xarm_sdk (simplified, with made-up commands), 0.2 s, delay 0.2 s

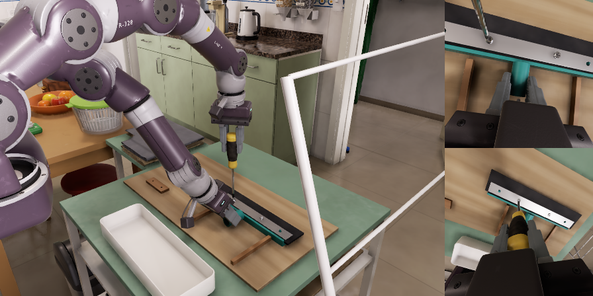R 595 -88 203, 4 1 -100, 57 -82 1, 29. L 542 -140 31, 56 -8 -82, -2 -100 9, 28. Base. Camera 21 -712 616, 59 68 -44, 75 -66 -1
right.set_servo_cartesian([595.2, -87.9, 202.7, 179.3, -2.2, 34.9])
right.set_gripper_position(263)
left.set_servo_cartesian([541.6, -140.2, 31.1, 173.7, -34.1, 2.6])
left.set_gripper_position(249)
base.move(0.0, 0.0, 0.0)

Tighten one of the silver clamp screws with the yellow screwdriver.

right.set_servo_cartesian([596.3, -88.8, 203.0, 178.2, -0.7, 87.9])
right.set_gripper_position(171)
left.set_servo_cartesian([541.5, -139.9, 31.2, 173.9, -34.1, 2.5])
left.set_gripper_position(193)
base.move(-0.1, -0.2, 0.0)
